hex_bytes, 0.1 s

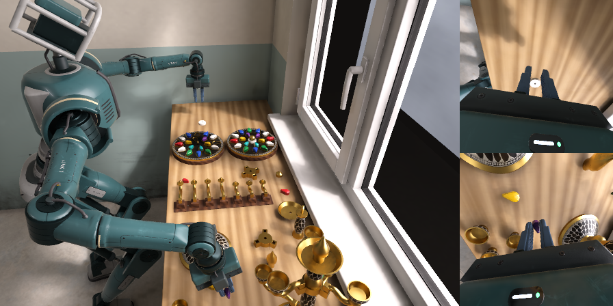R -6 749 476, 25 97 7, 93 -26 27, 14. L -151 723 1499, 1 100 0, 100 -1 1, 21. Base. Camera 1505, 0 57 82, 100 0 0

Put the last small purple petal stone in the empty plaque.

88984C71D800800800ECB800800800800800800CF1800800800
